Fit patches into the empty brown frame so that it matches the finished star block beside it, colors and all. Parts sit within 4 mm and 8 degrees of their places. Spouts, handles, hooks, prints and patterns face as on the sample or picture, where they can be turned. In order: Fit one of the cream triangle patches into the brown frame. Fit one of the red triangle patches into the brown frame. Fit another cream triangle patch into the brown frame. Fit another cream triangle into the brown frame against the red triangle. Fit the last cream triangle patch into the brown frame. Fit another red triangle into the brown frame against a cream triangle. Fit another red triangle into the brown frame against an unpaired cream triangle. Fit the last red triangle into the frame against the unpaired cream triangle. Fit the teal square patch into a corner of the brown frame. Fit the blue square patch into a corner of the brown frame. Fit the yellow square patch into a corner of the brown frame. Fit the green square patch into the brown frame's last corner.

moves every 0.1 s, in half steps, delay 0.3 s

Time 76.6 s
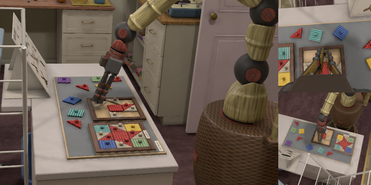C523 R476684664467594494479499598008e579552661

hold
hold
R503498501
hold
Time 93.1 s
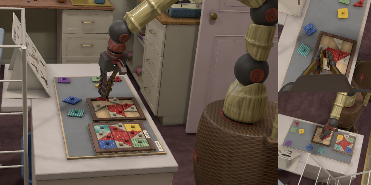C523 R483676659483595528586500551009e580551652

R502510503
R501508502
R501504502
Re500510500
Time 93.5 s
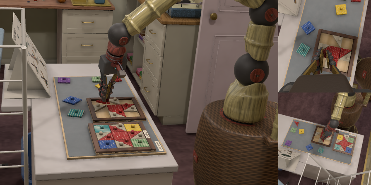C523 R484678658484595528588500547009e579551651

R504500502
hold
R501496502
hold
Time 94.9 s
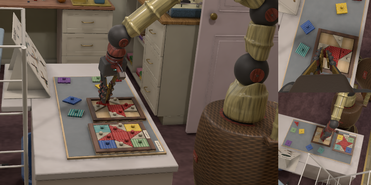C523 R484680658484595528588500548009e578553651

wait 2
R501506502
R503516501
R503526501
R503524501
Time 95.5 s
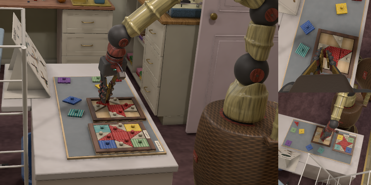C523 R484680658484595528588500548009e578553651

R502520503
R502514503498500501513
R501510502
hold
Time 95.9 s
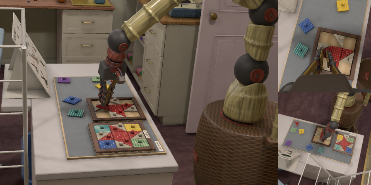C523 R484684658485595528588500547009e576554650

R503500501
hold
hold
hold
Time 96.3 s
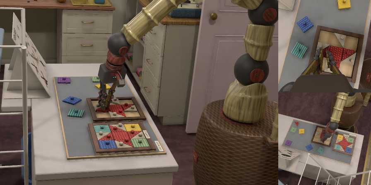C523 R484687658484595528588501547014e575555650

hold
R502494503
R501482504
R502468511500496500504
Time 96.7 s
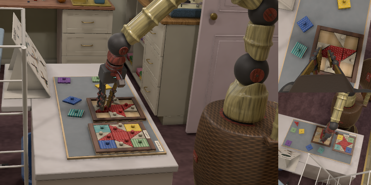C523 R484687658484595528588501547023e575555650

R505464535500486500500
R508470562500478500500
R511478584500470500500
R511482596500464500500
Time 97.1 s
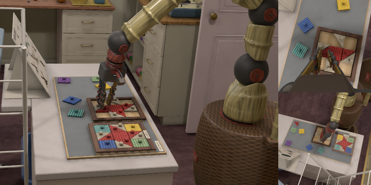C523 R484684659484595527588501548023e576554651

R512486600500462500500
R512488600500462500500
R512490600502462499500
R512492600503462501500
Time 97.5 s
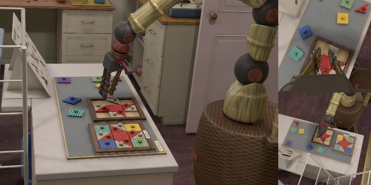C523 R485680674479595524576501565027e583550657

R511494599503462501500
R512496600502460499500
R512494600502460499500
R512496600500460500500
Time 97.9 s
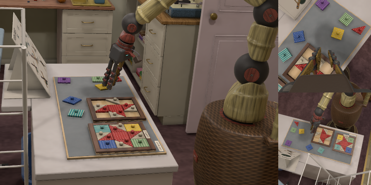C523 R487678692474595518559501580027e586548664

R511498599501462502500
R513498598503462501500
R513500595503462501500
R511500589503464501500
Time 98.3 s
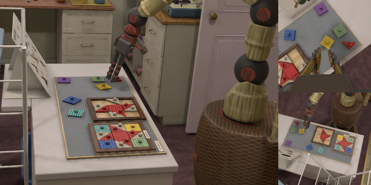C523 R489678715470595509532501595027e585548673

R511502577503468501500
R508502562503474501500
R506502542503484501500
R506504523503490501500
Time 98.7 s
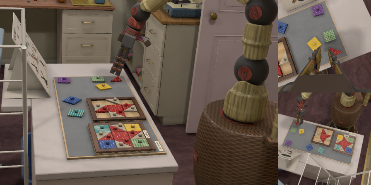C523 R492679734468595502507501600027e582552684

R503508508
R503512501
R502510499
R503506498500500500500
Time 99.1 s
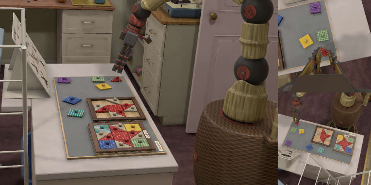C523 R493680744468595498493500600027e580555690

R502502499
hold
R502498499
hold
